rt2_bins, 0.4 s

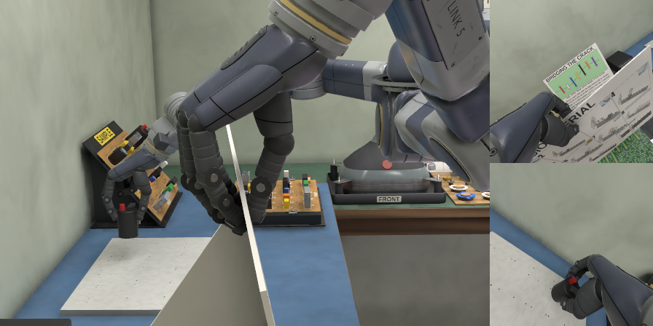R 673 -50 110, 6 2 -100, 97 23 6, 32, tips 15 22 124, 24 69 125, 6 69 125, -10 40 58, -21 40 53. L 171 715 378, -3 -10 -99, -97 -24 5, 0, tips 16 -39 124, 22 -52 125, 7 -50 124, -12 -48 122, -28 -50 109. Base. Camera 7 1209 531, 30 -93 -22, -95 -30 -3

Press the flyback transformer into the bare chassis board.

0 113 40 151 128 128 128 208 128 128 128 128 128 128 128 128 128 128 128 128 128 129 127 128 128 128 128 128 128 255 129 127 128 128 128 128 128 129 127 128 128 128 128 128 128 128 128 128
